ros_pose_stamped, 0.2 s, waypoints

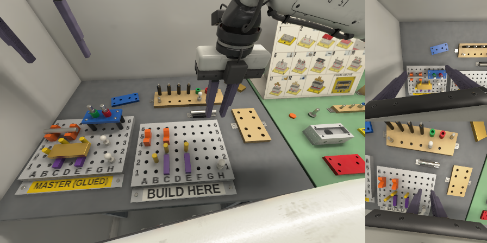R 374 -159 979, -1 0 -100, -14 -99 0, 29. L 570 234 1087, 0 0 -100, 0 -100 0, 128. Base. Head -12 51. Camera 144 -16 1254, 61 -13 -78, -21 -98 0
right_pose: {position: {x: 0.3744, y: -0.1585, z: 0.9790}, orientation: {x: -0.998, y: 0.070, z: 0.004, w: 0.002}}
right_gripper: {position: 0.0288}
left_pose: {position: {x: 0.5704, y: 0.2338, z: 1.0869}, orientation: {x: -1.000, y: 0.000, z: 0.000, w: 0.000}}
left_gripper: {position: 0.1280}
base: {forward: 0.0000, left: 0.0000, turn_left: 0.000}
head: {pan: -0.210, tilt: 0.894}

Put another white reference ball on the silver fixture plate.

right_pose: {position: {x: 0.4273, y: -0.1637, z: 0.9790}, orientation: {x: -0.998, y: 0.070, z: -0.001, w: 0.001}}
left_pose: {position: {x: 0.5707, y: 0.2337, z: 1.0869}, orientation: {x: -1.000, y: 0.000, z: 0.000, w: 0.000}}
